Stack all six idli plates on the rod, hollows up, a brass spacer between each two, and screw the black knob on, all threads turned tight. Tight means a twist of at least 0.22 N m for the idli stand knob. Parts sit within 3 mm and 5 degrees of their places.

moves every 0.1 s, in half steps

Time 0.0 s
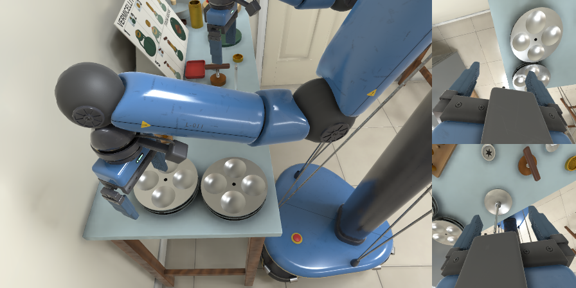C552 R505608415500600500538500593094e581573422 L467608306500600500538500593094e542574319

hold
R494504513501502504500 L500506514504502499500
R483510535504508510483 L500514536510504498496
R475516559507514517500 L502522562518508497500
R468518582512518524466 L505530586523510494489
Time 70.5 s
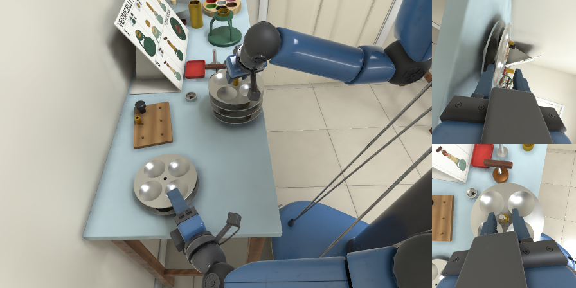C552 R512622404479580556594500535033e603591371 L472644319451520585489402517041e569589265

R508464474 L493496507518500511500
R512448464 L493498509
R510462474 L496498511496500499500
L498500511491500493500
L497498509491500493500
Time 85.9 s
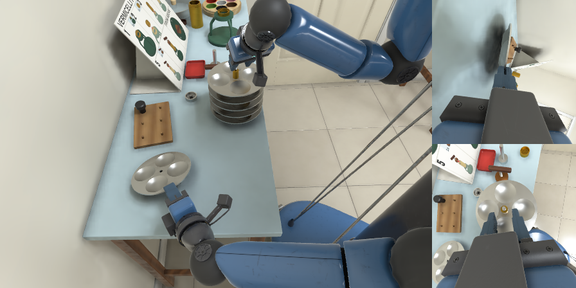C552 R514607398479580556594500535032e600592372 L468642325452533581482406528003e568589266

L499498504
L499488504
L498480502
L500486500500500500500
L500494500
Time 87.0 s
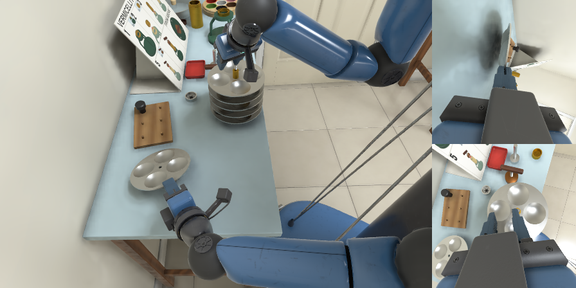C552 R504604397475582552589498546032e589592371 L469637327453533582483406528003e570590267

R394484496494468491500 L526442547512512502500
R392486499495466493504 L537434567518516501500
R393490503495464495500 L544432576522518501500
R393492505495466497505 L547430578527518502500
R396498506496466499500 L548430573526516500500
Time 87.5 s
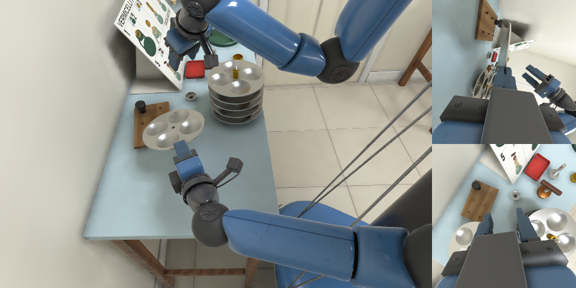C552 R474601397467586539569494572048e563588372 L478620345465517592487402514003e573590268

R394502509496466501503 L550432571526516500500
R393506513496466501500 L552434571524518500500
R395510516496466503500 L556440570519518503500
R398514522497468505500 L562450571513518506500
R402518523497470507500 L568462574509520507500
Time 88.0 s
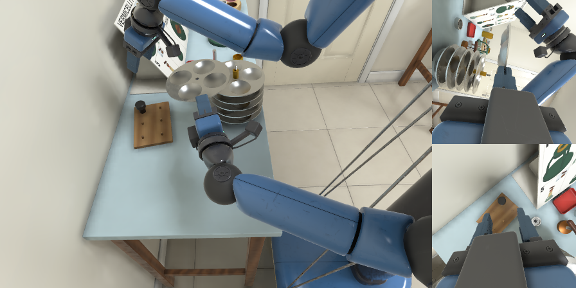C552 R444603401457587524543497590051e544579377 L493603365480499598490401497003e575590271

R419518523497474509500 L574476573506520509500
R438518520499480506500 L576494569502520512500
R458514515499486506500 L563512555500518510500
R473508510499490504500 L546522537497514509500
R488506504500496502500 L529524520499508506500
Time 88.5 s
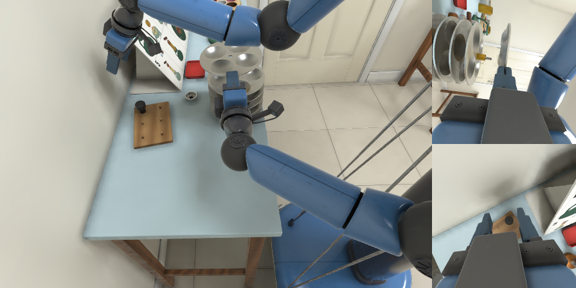C552 R428607405449585514527500596051e534572382 L510603383498498600498400497003e574590276

L516522510
R502500498 L504514501500500502500
hold
L500498500500500500500
hold
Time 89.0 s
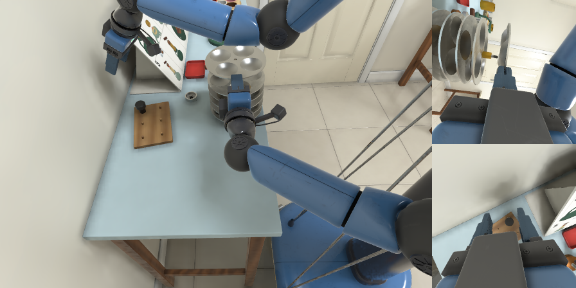C552 R427608405449585514527500596051e534572382 L512606384499498600500400498003e574590276

L500500500
L502510500502500500500
L502516498504502499500
L502514498
L500510500
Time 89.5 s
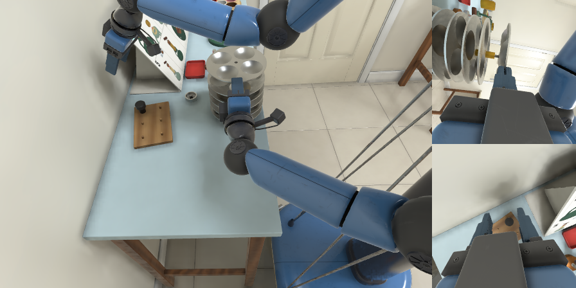C552 R427608405449585514527500596051e534572382 L513609384500496600499400496003e573589277

L500512500
L502514500
L502510500
hold
hold
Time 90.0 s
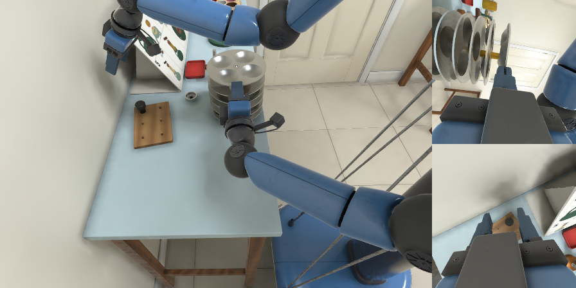C552 R427608405449585514527500596051e534572382 L513612384500497600499400497003e572589278

hold
R504520497500498500500 L500502500500500500500
R508544497500494500500 L500506500498500500500
R516566498500492500500 L500508500
R520578497500492500500 L500506500498500500513
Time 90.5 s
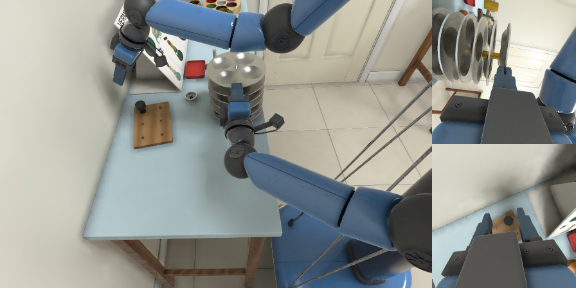C552 R430619405449585512522500598051e537574382 L513613384500498600500400498003e572589278

R524584496500494500500
R525580494500494502500 L502502500
R525568494500494502500
R522552497500496500500
R516534498 L499500494
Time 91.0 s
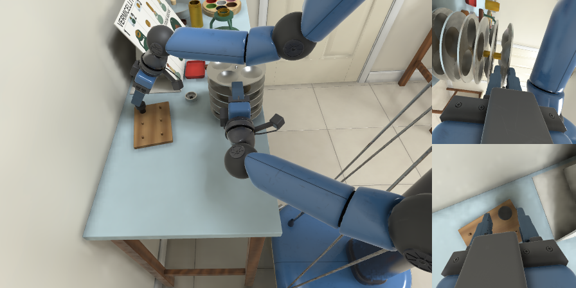C552 R436638404448585509517500598051e544579381 L513614384500498600500400498016e572589278

R512522496500498500500 L499500484
R506510497 L501496465
L501492453
L499494468
hold
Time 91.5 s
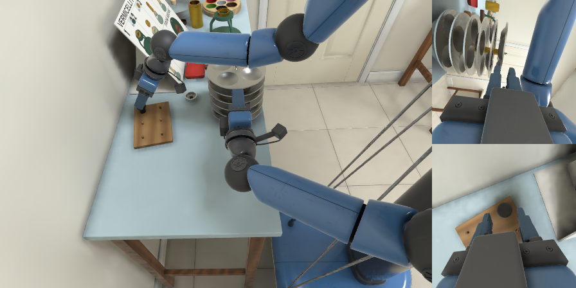C552 R437640403448585509517500599051e545580381 L513613376500498600500400498016e576590273

R500500500
hold
hold
hold
R488520502
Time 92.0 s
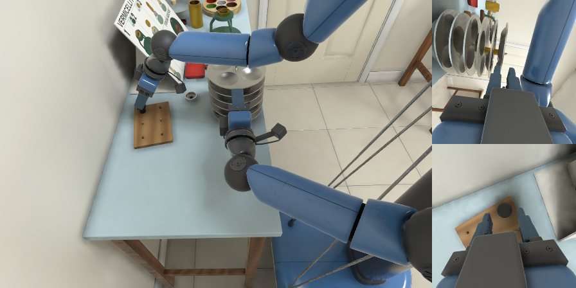C552 R437641403448585509517500599051e545580381 L513613376500498600500400498016e575590274

R475540506
R475538506 L500500500
R483528505500500500460
R492514501500500500460
R498502500500500500460
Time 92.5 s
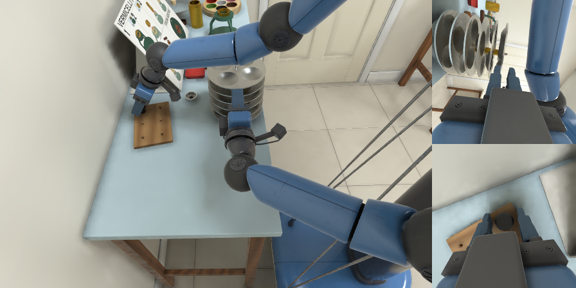C552 R431649404448585509517500599051e537574383 L512613376500499600500400499016e575590273

R502500500
hold
R500500500500500500462
hold
R500494500
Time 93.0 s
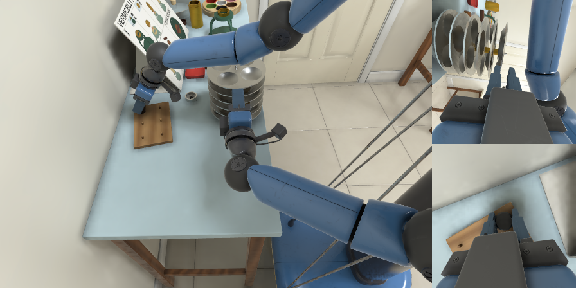C552 R432649404448585509517500599032e536574383 L513613376500498600500400498016e576590273

R500486500
R500466500
R502452500
R502466500
hold
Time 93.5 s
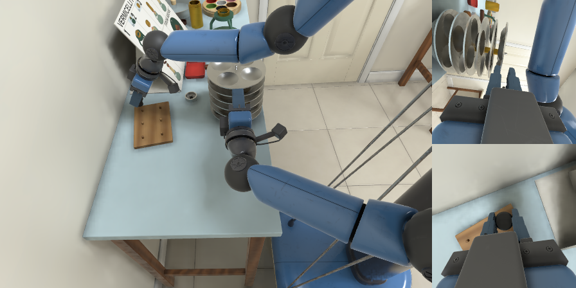C552 R432641404448585509517500599032e539576382 L513613376500498600500400498016e575590274

hold
hold
hold
hold
R500488498500492500500 L517496489502500502500
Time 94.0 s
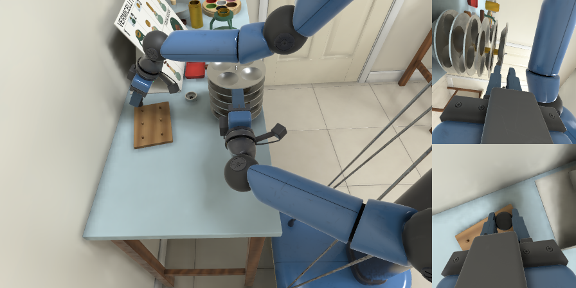C552 R432641404448585508516500599032e539576382 L513613376500498600500400498016e575590274

R501478496500482500500 L531494477
R503468491500474500500 L536492474503500504500
R504460489500468500500 L534490474
R506454487500466500500 L527492480502500502500
R508452485500466500500 L518494487
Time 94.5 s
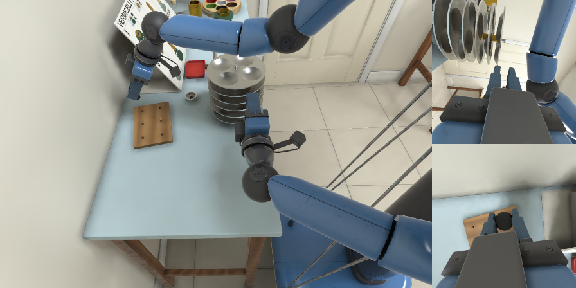C552 R433630401447585494488500599032e541576384 L522611369500496600502400496016e585592267

R507450483500466500500 L509496494
R507446481498466500500
R509444478498466500500
R511444478500466500500
R513446478500466500500
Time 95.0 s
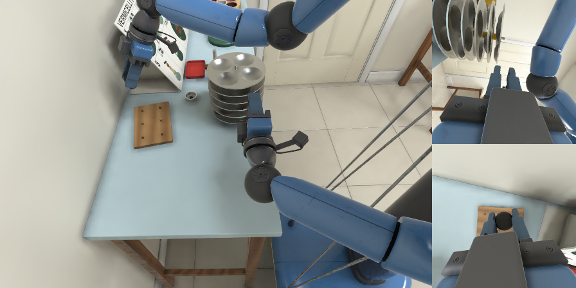C552 R435615396452585477456500590032e540576386 L522611369500496600502400496016e586592266

R513446478500466500500
R513446478500464500500
R513448478500464498500
R513452478500466498500
R511454480500466500500
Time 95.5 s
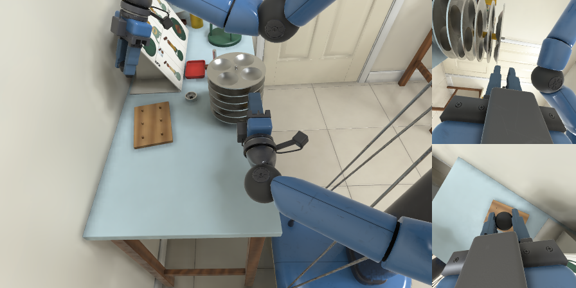C552 R439601390463585462429500570032e535572388 L522611369500496600502400496016e586592266

R511458482500466500500
R512462484500466500500
R510470484500466500500
R510476486498466500500
R507484493500472498500
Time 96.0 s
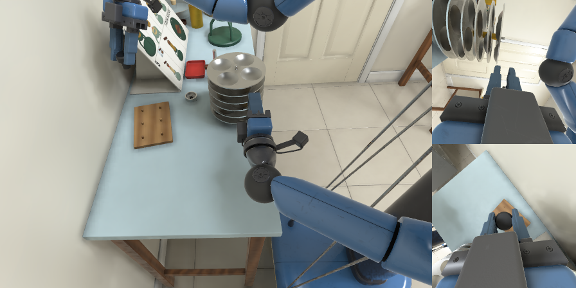C552 R442592386477585452410500544032e529566390 L522611369500496600502400496016e586592266

R504492497500478498500
R504496497500484500500
R502496498500490502500
R502498500
hold
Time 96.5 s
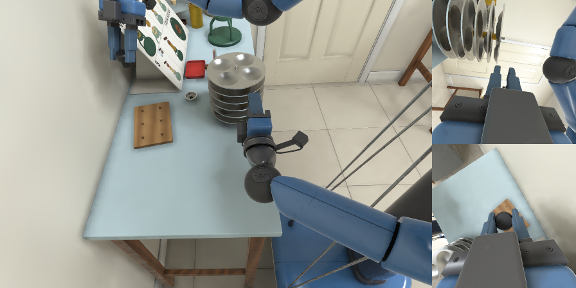C552 R443591385482585450406500533032e527563391 L522611369500496600502400496016e586592266

hold
hold
B498502498
B491507490
R502498498 B482514478
L506496497500500502500 B473521467
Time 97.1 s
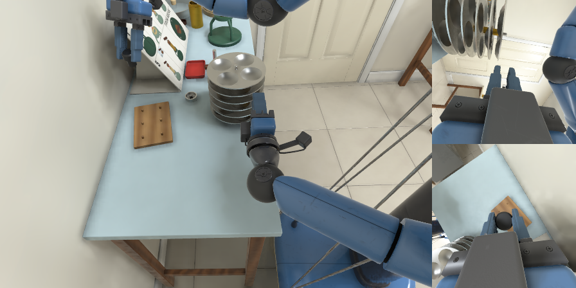C552 R447593389481585450407500537032e533563391 L527611370503496600501400496016e588592264

B466527459
B461532454
B459534450
B458534449
B461532451
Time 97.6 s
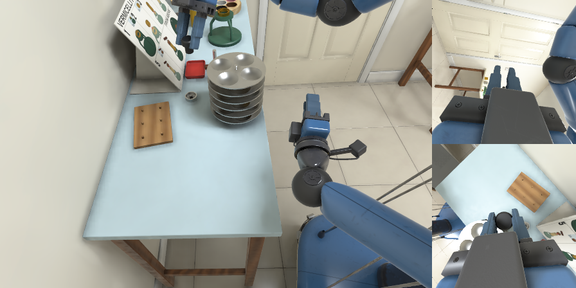C552 R486591397471585455415499553032e568563385 L560611365521496598502400496016e600592251

L498502500 B465529456
B470525462
B477519471
B486511482
R494504503500500498500 B494504493
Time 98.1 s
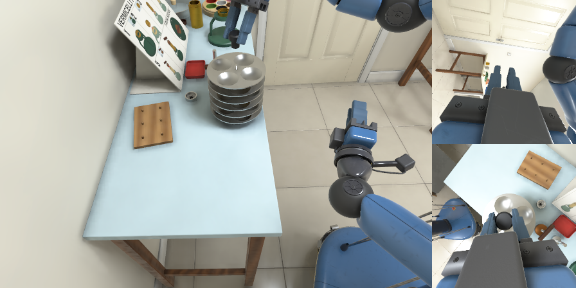C552 R512591400465585459423499564032e592563378 L582610357534496594501400495016e606592240

hold
R495506507
R499502504
hold
hold
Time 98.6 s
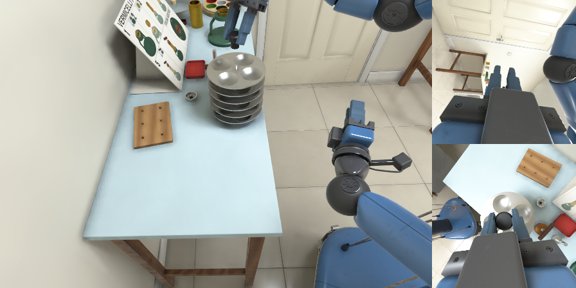C552 R511592401466585459423500564032e592563378 L581611359534496594501400496016e606592240

hold
hold
hold
hold
R499520504 L500500500500500500540
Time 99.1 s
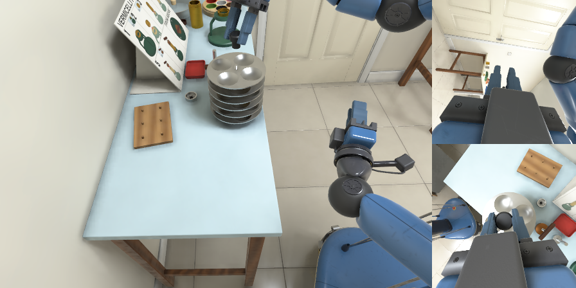C552 R511592401466585459423500564032e592563377 L581611358534496594501400496016e606592240

R499538506 L502498500500500500540
R501536506 L502498498500500500540
R501524504 L500500500500500500540
R500512502 L500500500500500500540
L500500500500500500540
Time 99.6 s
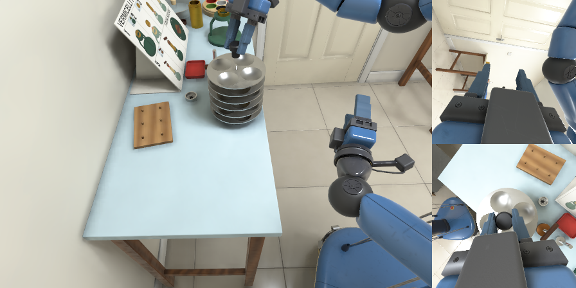C552 R511599402466585459423500564032e593564378 L581611358534496594501400496054e606592240

L500500500500500500533
R500498500
hold
hold
hold
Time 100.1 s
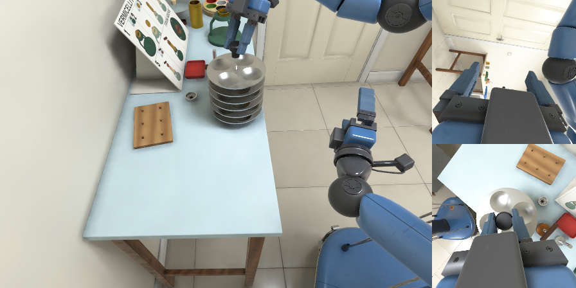C552 R511599402466585459423500564032e593564378 L581611358534496594501400496094e606592240

R500514498
R501528496
R501526496
R502518498
R502512500
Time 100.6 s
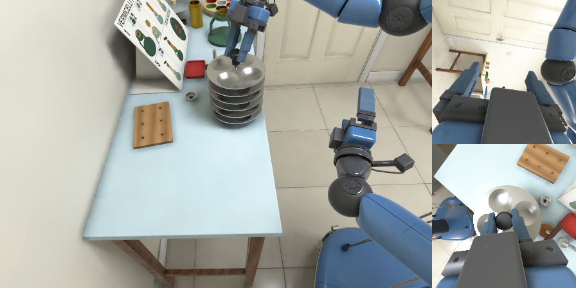C552 R511605401466585459423500564032e594565377 L581611358534496594501400496094e606592240

R500510500
R500510500
R500512500
R500512500
R500510500
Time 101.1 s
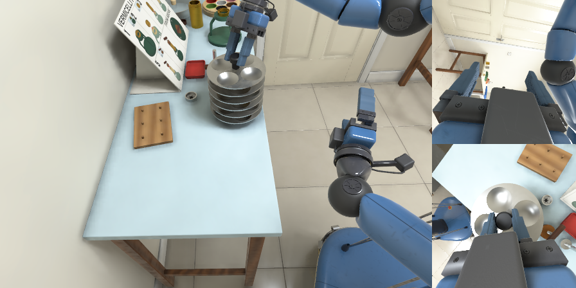C552 R511608401467585459423500564032e594565377 L581611358534496594501400496094e606592240

R502506500
R500502500
hold
hold
R500502500500500500514
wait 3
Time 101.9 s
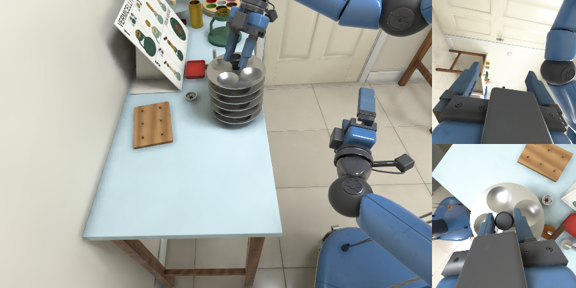C552 R511609401466585459423500564046e594565377 L581611358534496594501400496094e606592240

hold
hold
R502498500505500495500
R502498500518500485500
R502500502525500480500
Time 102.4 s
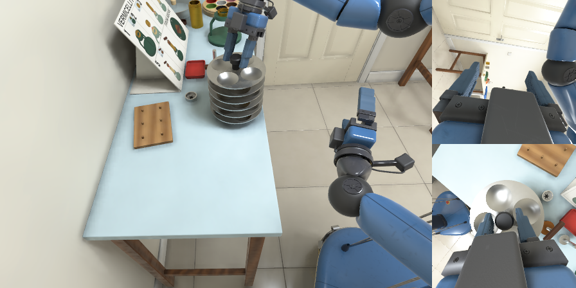C552 R512609402473590467423500564046e593565375 L581611358534496594501400496094e606592240

R502502502527500478500
R503502504528500475500
R501500504528502475500
R503500504527500476500
R505500503527500476500
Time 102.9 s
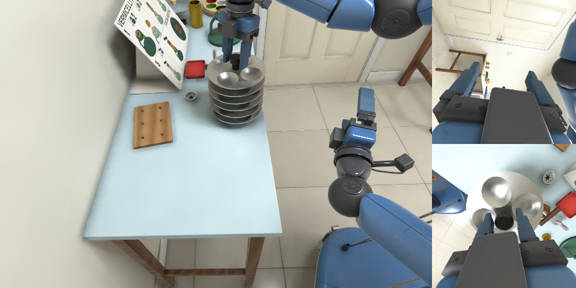C552 R512609403494600492423501564046e586562370 L581611358534496594501400496094e606592240

R503500504522500482500
R502500500511500492500
R502500500
hold
R500500500500500500460
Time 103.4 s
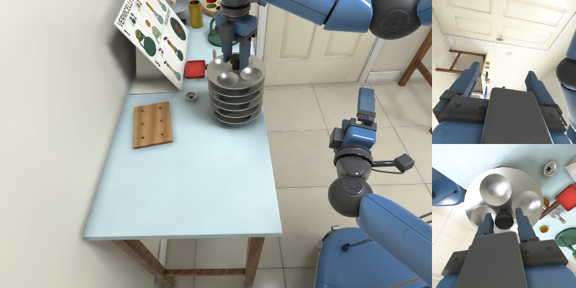C552 R513609403500600500423500564046e584561368 L581611358534496594501400496094e606592240

R500500500500500500460
R500498500500500500460
R500498500500500500461
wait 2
R500500500
R500502500
R500502500500522500500
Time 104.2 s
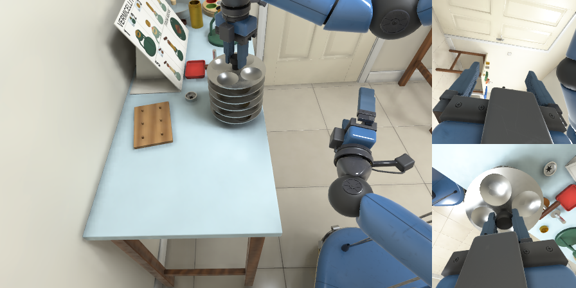C552 R513610403500600500423500564032e584561368 L581611358534496594501400496094e606592240

R500504500498564500500
R500504500498592500500
R500504500500600500500
R500504498500602500500
R500504498498602500500
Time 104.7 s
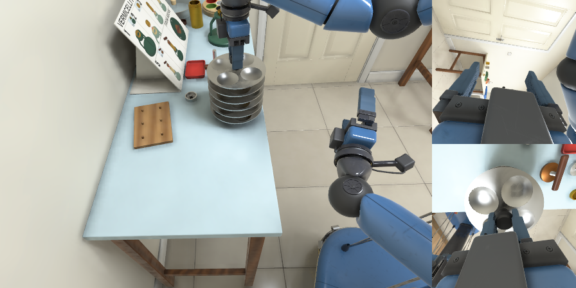C552 R513610403500600500493500600032e584561368 L581611358534496594501400496094e606592240

R500504498498600500500
R500504498500600500500
R500504498500602500500
R500504498498602500500
R500504498500602500500
